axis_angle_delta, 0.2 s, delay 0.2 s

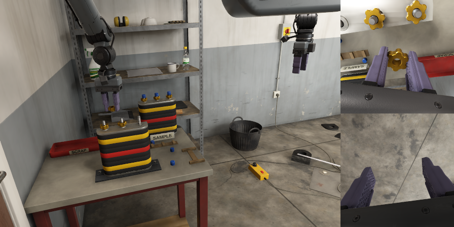R 360 -300 348, 0 0 -100, 65 -76 0, 76. L 242 542 270, 0 1 -100, 15 99 1, 31. Base. Camera -668 359 573, 93 -5 -36, -7 -100 -5

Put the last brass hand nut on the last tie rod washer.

right position: 0.0 0.0 0.0; rotation: -0.66 -0.73 0.18 0.1
left position: -2.9 -8.7 -0.2; rotation: -0.02 0.00 1.00 25.3; gripper: 0.0
